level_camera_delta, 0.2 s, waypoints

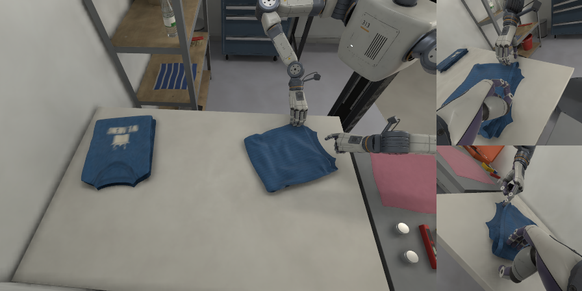R 352 810 661, -4 98 -22, 14 -21 -97, 49, tips 15 15 124, 21 79 125, 4 80 125, -12 81 122, -27 83 110. L 495 783 483, 12 98 17, 85 -1 -53, 0, tips 33 -78 95, 29 -110 121, 6 -40 64, -10 -38 59, -22 -37 55. Base. Camera 1641, -2 84 54, 100 2 0

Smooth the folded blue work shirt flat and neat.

R501507499500500500502t500498500i500500500m500500500r500500500l500500500 L499500499501501501500t500500500i500501500m500500500r500501501l500500500 B499500500
